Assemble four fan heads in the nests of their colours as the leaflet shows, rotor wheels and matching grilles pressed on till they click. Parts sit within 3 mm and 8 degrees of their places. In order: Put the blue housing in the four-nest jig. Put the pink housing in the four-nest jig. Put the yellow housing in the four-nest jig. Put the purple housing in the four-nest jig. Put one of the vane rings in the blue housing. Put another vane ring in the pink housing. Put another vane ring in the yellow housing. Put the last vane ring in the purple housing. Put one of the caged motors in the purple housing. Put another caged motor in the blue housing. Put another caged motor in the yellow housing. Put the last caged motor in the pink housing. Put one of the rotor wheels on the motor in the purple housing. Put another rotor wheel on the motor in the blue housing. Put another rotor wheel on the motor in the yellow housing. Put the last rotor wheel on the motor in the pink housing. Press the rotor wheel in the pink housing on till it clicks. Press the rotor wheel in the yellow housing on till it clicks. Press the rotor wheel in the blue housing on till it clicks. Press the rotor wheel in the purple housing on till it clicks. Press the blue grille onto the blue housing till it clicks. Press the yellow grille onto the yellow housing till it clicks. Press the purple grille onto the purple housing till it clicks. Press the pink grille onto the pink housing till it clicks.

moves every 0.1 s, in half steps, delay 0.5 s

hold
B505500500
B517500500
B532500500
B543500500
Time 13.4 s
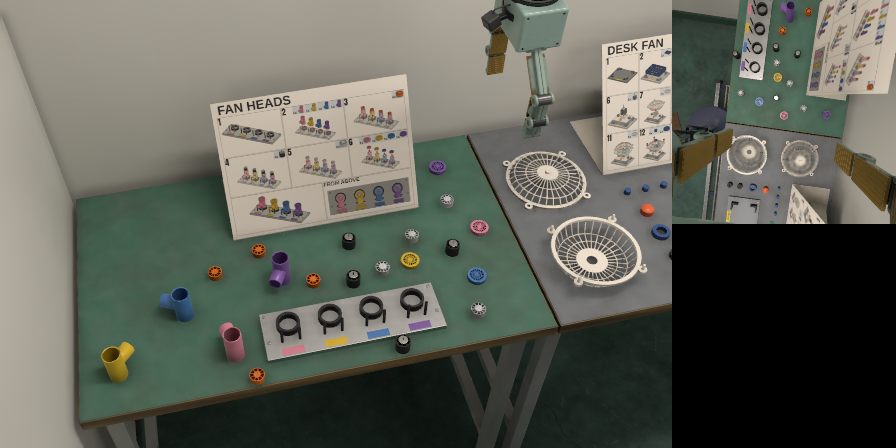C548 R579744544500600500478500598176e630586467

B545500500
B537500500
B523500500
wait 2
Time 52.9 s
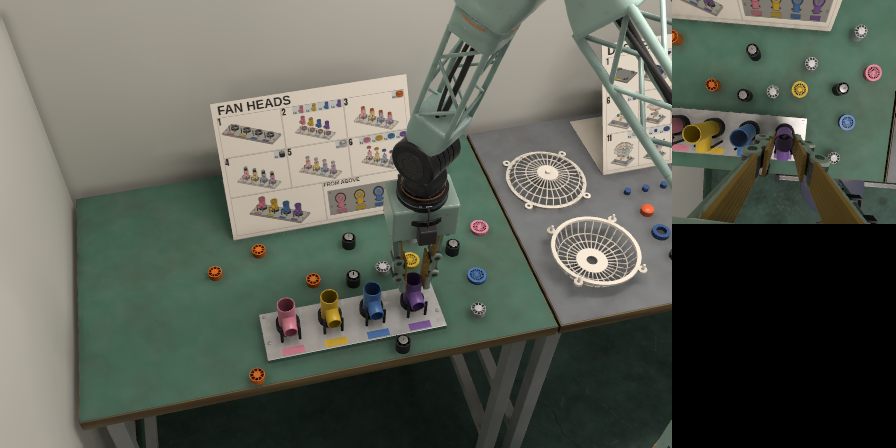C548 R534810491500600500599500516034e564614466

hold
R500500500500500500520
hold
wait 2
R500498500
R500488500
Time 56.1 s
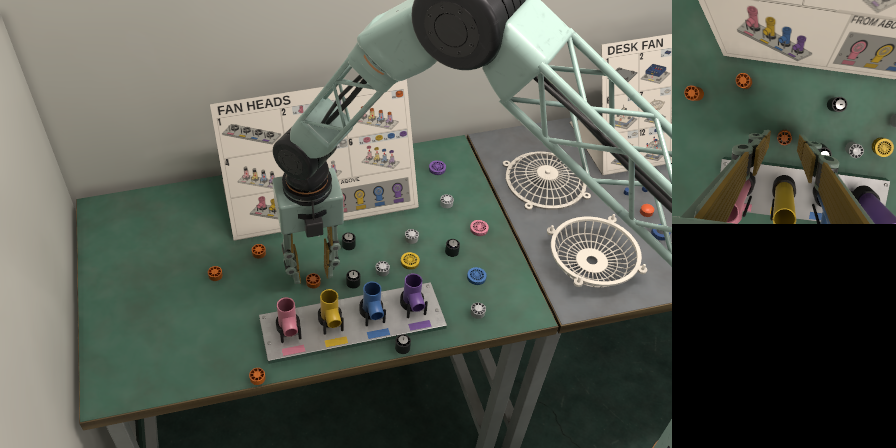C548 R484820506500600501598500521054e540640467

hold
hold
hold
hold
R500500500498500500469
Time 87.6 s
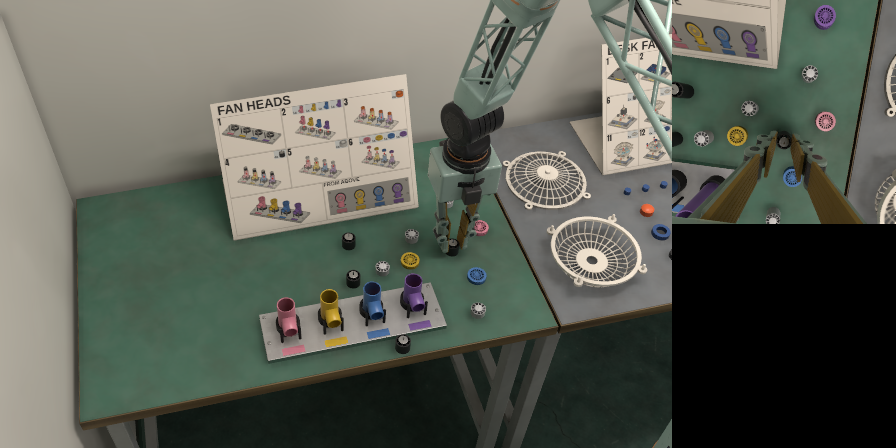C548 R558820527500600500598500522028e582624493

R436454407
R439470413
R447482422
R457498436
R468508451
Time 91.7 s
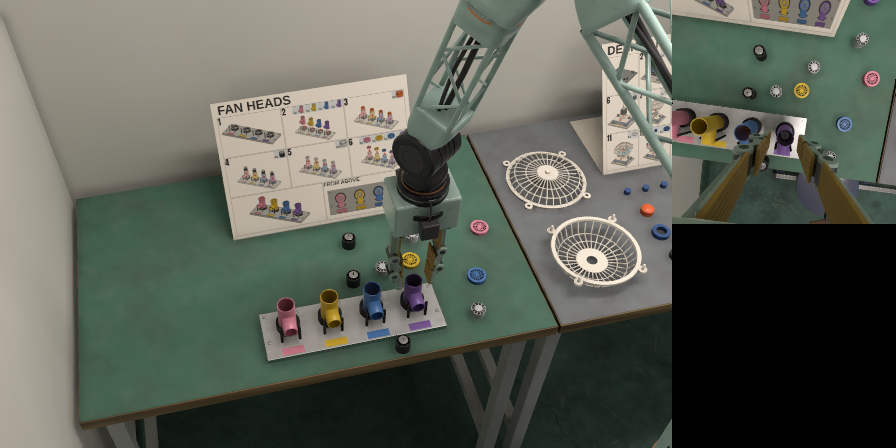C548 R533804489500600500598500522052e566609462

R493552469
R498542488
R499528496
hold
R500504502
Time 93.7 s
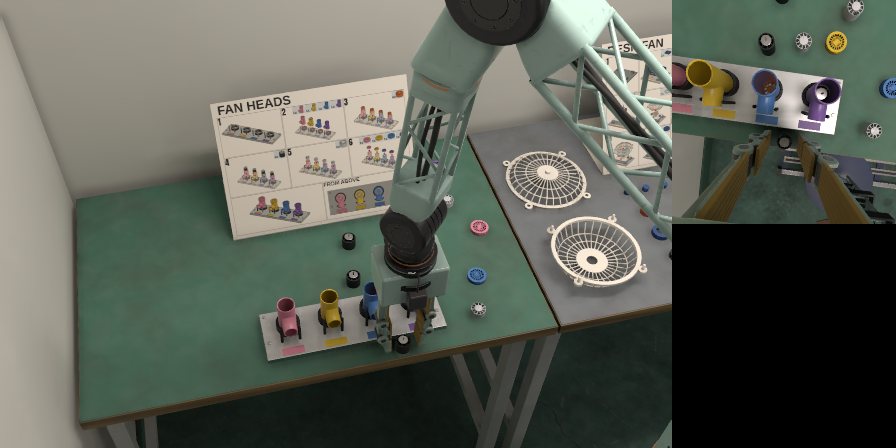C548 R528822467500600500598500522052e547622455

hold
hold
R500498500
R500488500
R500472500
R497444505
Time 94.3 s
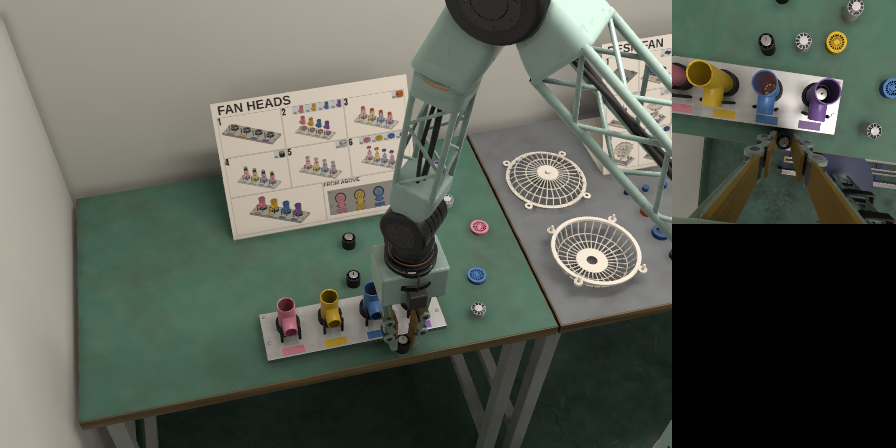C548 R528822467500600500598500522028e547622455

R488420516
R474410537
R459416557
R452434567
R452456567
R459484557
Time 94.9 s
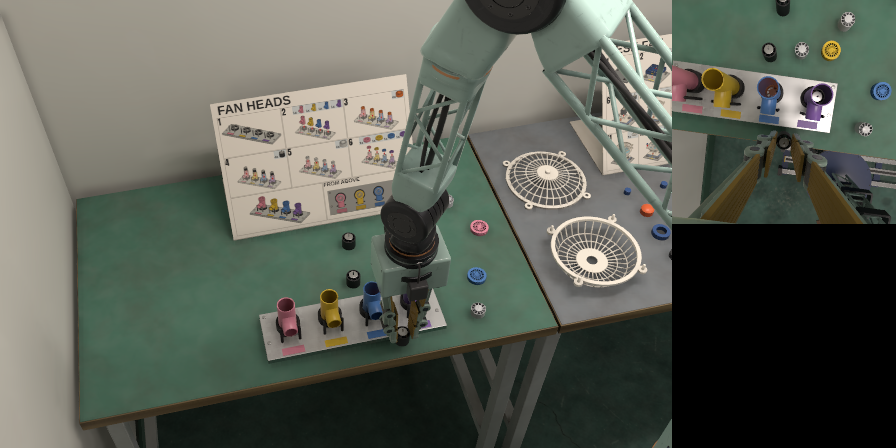C548 R527811468499600501598501522028e554612451

R469504544
R482514525
R493516509
hold
R500504500
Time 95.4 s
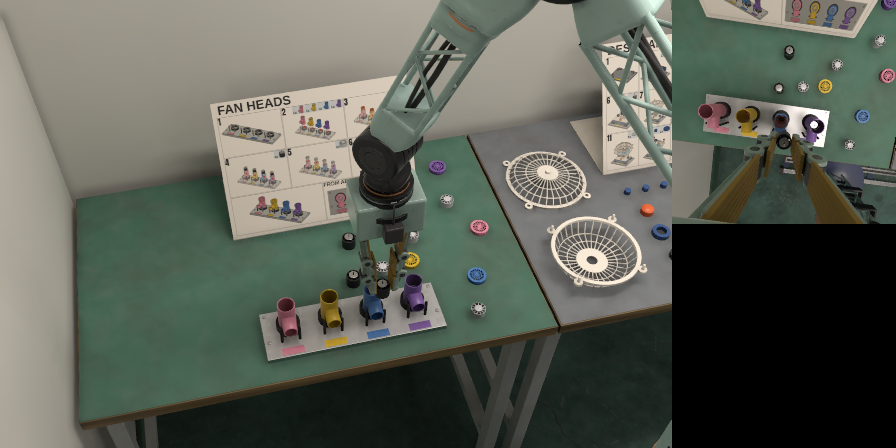C548 R516795484501600498598499522028e561607453

hold
hold
R500502500
R500506502
R500510502
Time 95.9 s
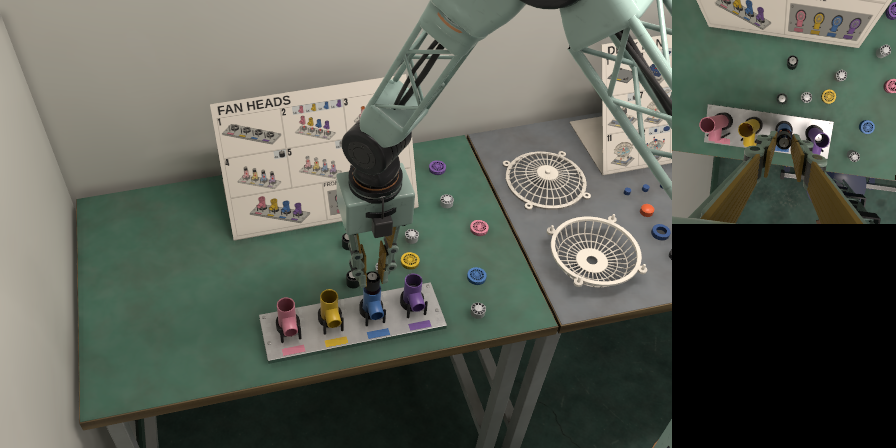C548 R514798487500600500598500522028e560610454

R500512500
R500510500
R498510500
R498510500
R500512500
R500512500
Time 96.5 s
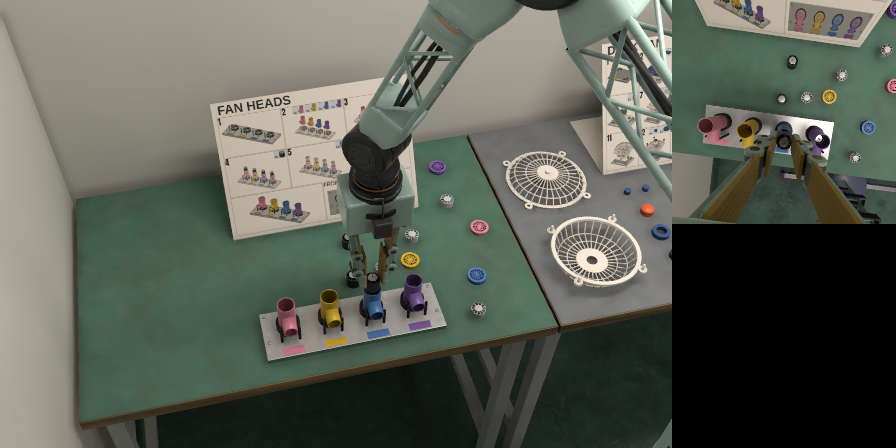C548 R514800487500600500598500522028e559611455

R500512500
R500512500
R500512500
R500510500
hold
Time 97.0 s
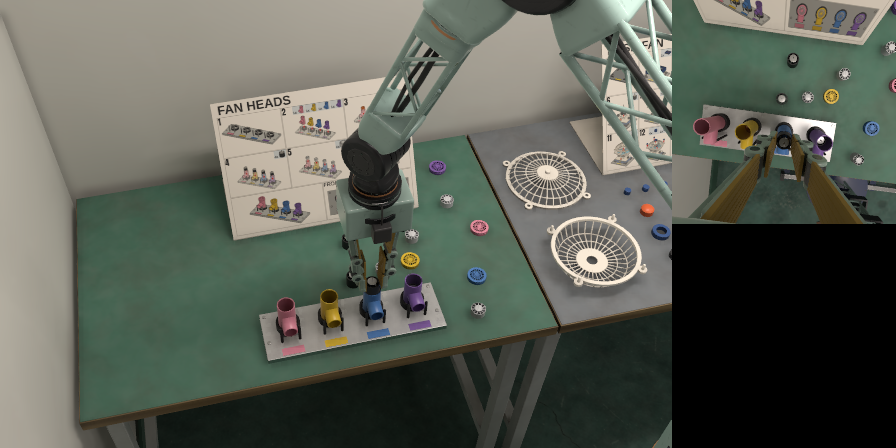C548 R513803487500600500598500522028e557613456

hold
R500500500
hold
R500500500500500500524
hold
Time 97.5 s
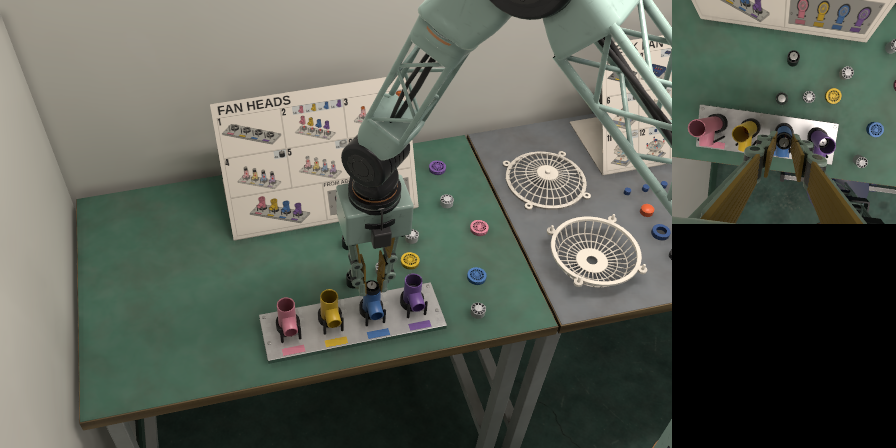C548 R513806487500600500598500522028e556615457

hold
hold
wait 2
R500498500
R498490502
R495480509
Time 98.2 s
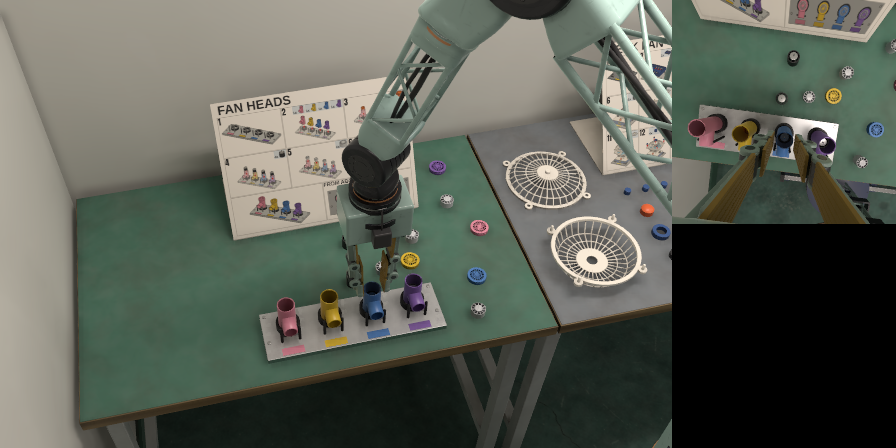C548 R513806487500600500598500522052e556615457

R487484533500496500500
R477498556500492500500
R469522570500490500500
R467536568500490500500
R475544555500492500500
R484544537502496502500
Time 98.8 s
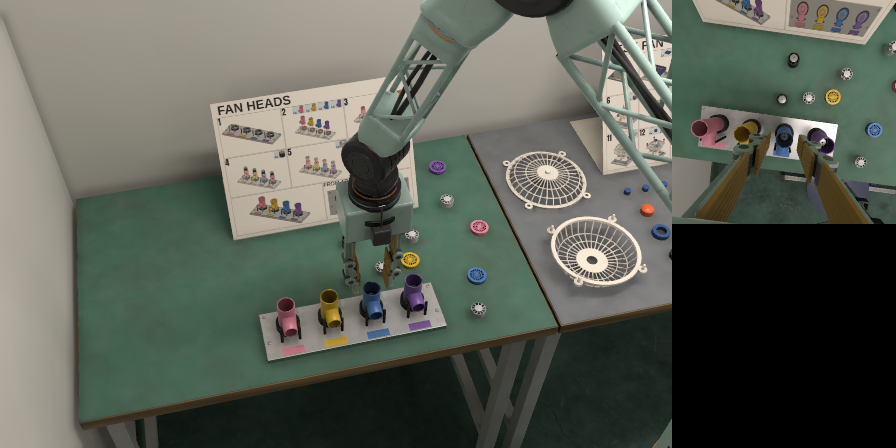C548 R513803489500600500598500522053e557614458

R492534515
R499522504
R500510500
hold
hold
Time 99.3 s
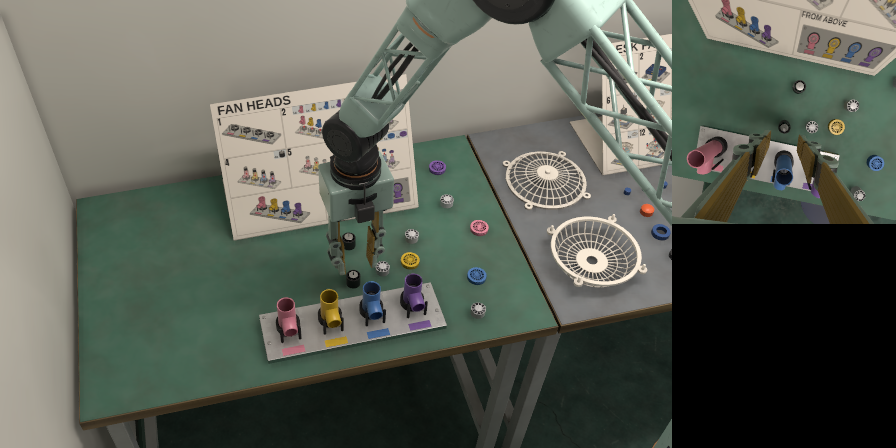C548 R505810505501600498595499530053e553627468

hold
R500512500
R498524500
R498532500
R500530498
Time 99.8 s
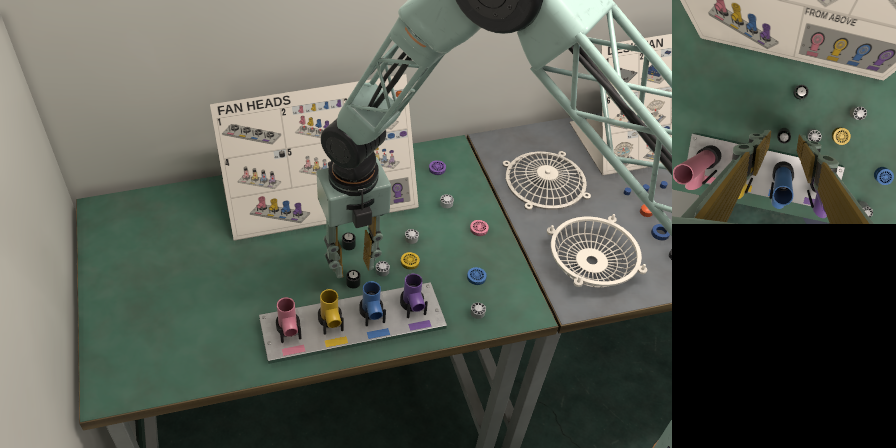C548 R505815506500600500595500530053e552628469

R500522500
R500514500
R500506500
hold
hold
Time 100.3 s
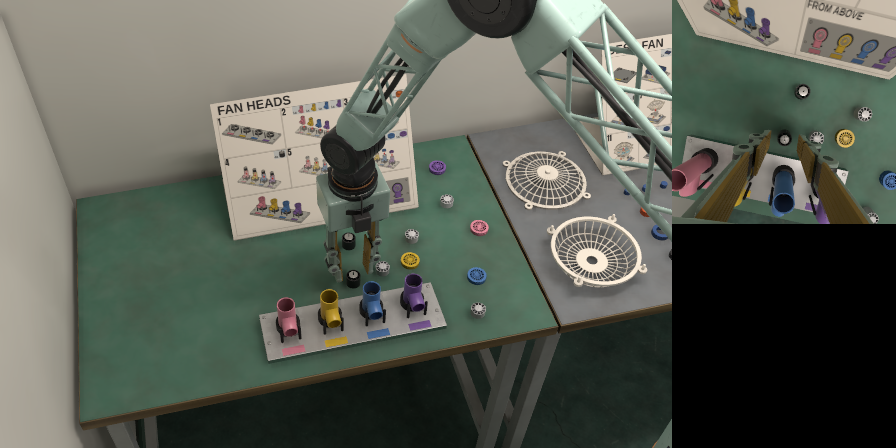C548 R505820506500600500595500530053e549633471

R500500500500500500471
hold
hold
hold
hold
hold
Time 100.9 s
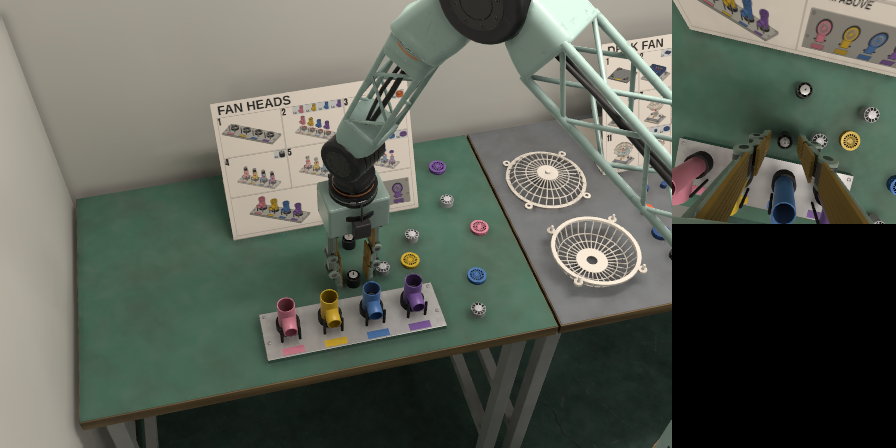C548 R504822506500600500595500530053e549634471

R500498500
R500488500
R500470498
R496442490
R491420479500502500500
R479410457500504498500
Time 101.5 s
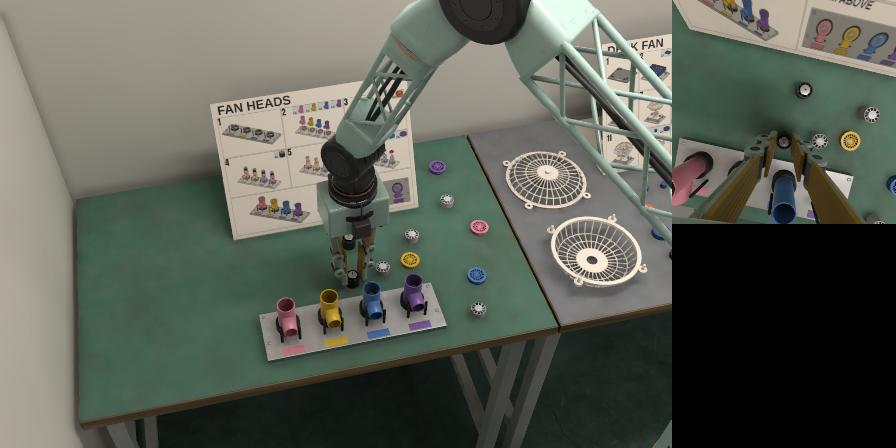C548 R504822506500600500595500530028e549634471

R467414434498506498500
R461434425498508498500
R461458425498508498500
R467486436498506498500
R476502451498506498500
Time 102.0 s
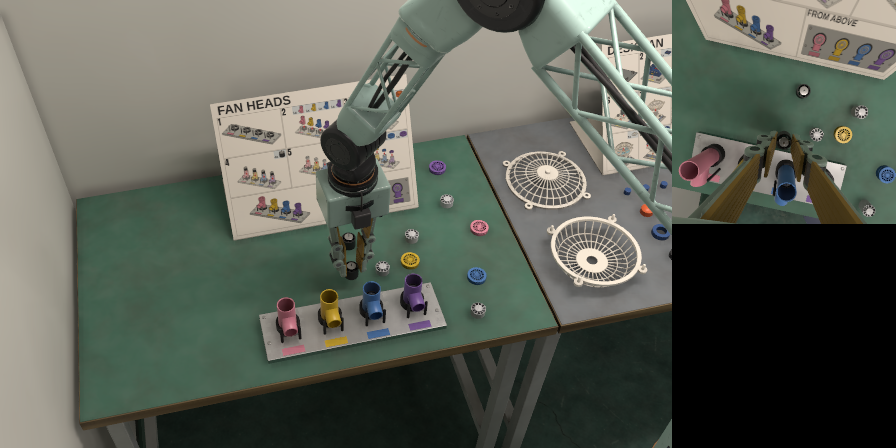C548 R503808503499600501596501529028e554621463

R486514474
R494516491
R500512500
R500504500498500502500
R500500500
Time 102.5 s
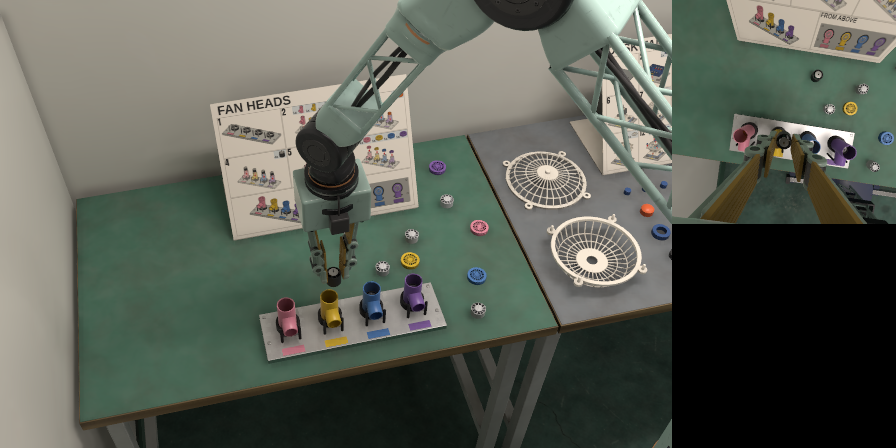C548 R494796485500600501597499522028e551614449

hold
hold
R500504500
R500510500
R500512500
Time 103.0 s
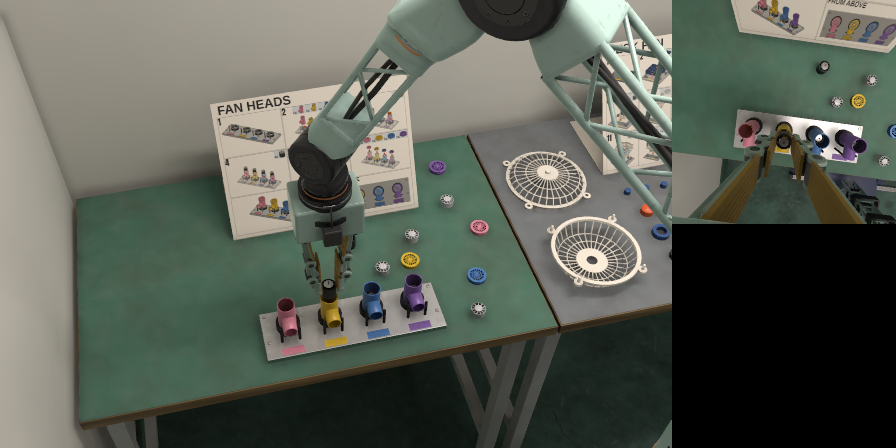C548 R492798483500600500598500521028e550616449

R500512500
R500512500
R500512500
R500510500
R500510500
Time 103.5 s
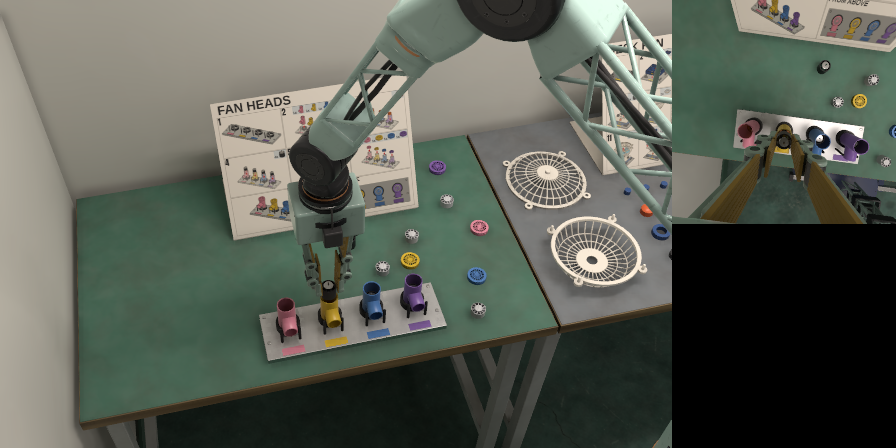C548 R493800483500600500598500521028e549617450

R500512500
R500512500
R500510500
R500510500
hold
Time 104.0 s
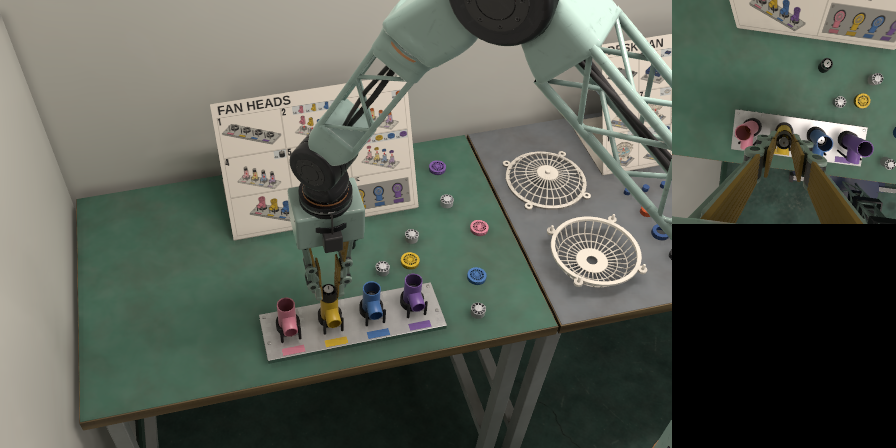C548 R493803483500600500598500521028e547619450

hold
hold
hold
R500502500500500500524
hold
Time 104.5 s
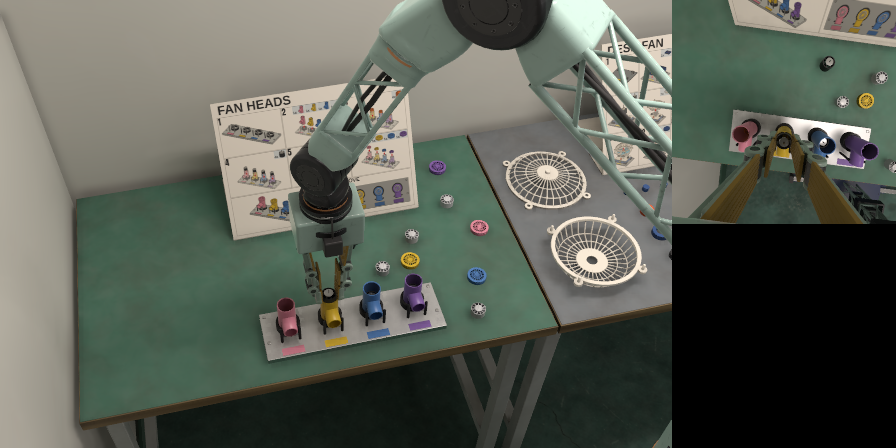C548 R492806483500600500598500521028e546621451

R500500500
hold
hold
hold
R500498500
R501490504
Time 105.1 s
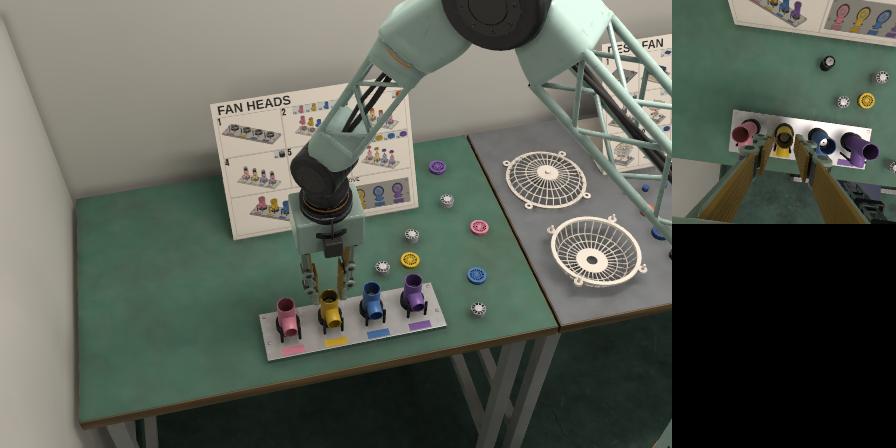C548 R493806483500600500598500521053e546621451

R502482514
R509482541
R516488570
R520498600
R523508614
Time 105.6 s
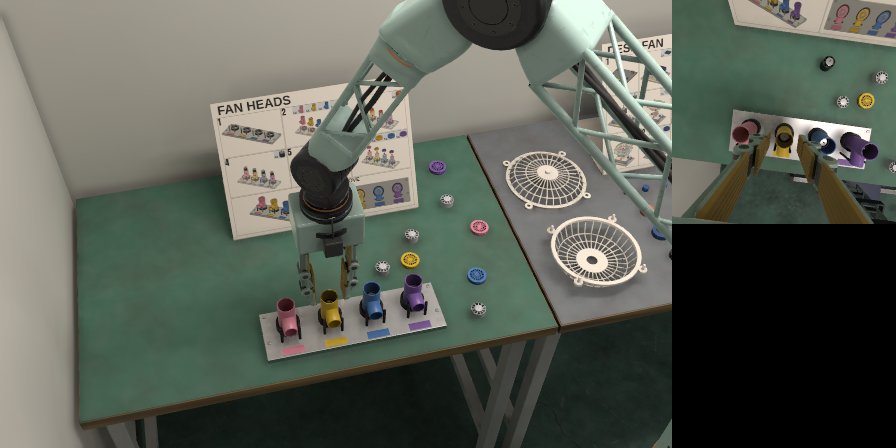C548 R493805483500600500598500521052e547620451

R523518618
R525524614
R521524602
R518528588
R513530565
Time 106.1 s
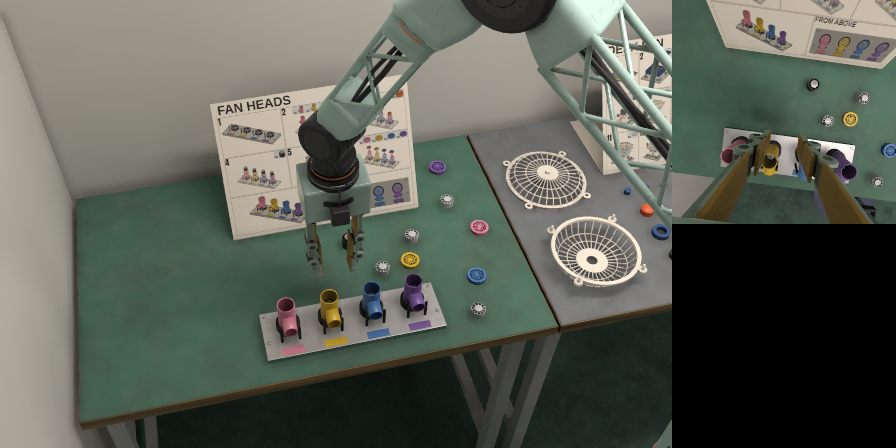C548 R497803504500600499598500522052e552623463

R509532543
R506528521
R501522508
hold
hold
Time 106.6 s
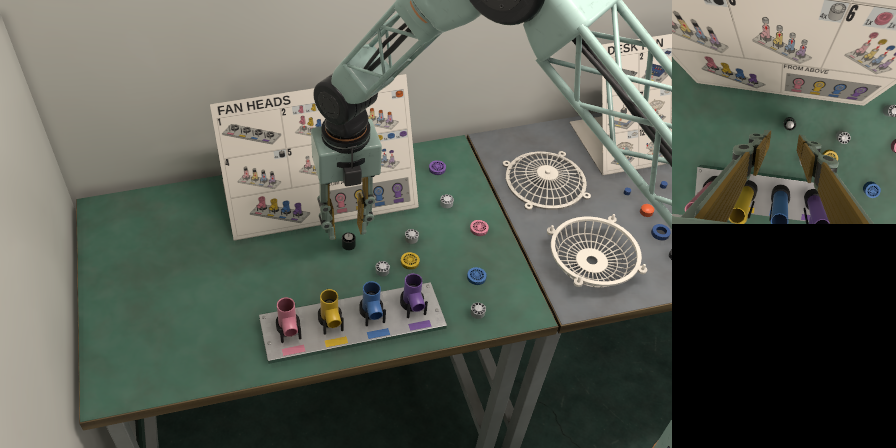C548 R502810529500600498598500522052e556633480

hold
hold
R500512500
R498524500
R498532500
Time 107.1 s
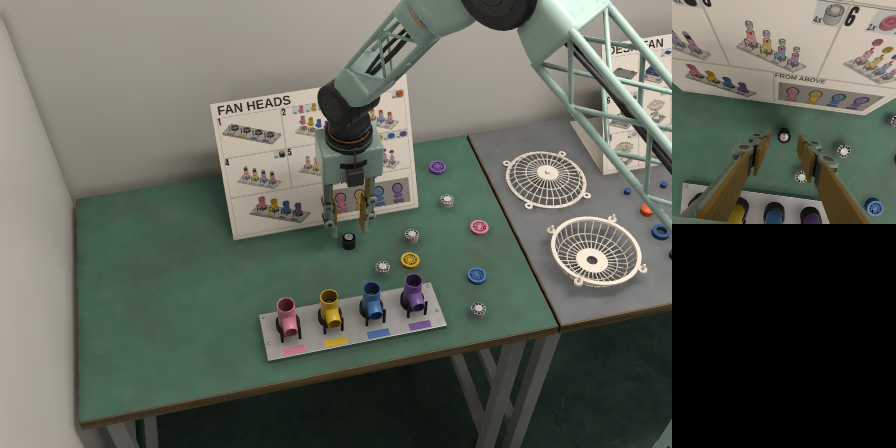C548 R503814532500600500598500521052e556637482

R500532500
R500524500
R498514500
R500506500
hold
